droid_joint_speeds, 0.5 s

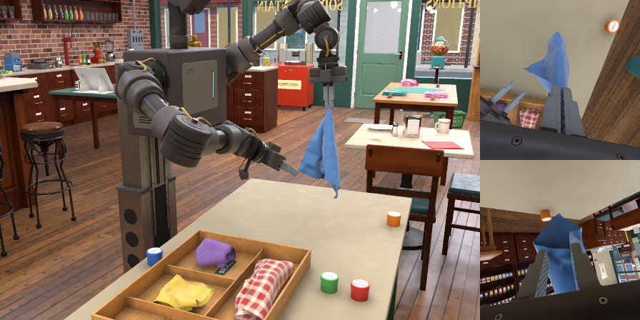R joints 73 35 -101 130 -14 -46 87, 466 -10 230, 50 69 -53, -81 59 0, 30. L joints 127 13 -113 94 -72 31 85, 542 117 422, 8 -2 -100, 99 9 8, 2. Torso joints 823. Base. Camera 1000 -1351 657, -45 85 -26, 88 47 0

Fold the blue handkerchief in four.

[-0.88, -0.29, 0.38, 0.04, 1.21, -0.48, -1.57, 0.73, 0.00, 0.00, 0.00, 0.00, 0.00, 0.01, 0.00, 1.00, -0.002, 0.000, 0.000, 0.000]
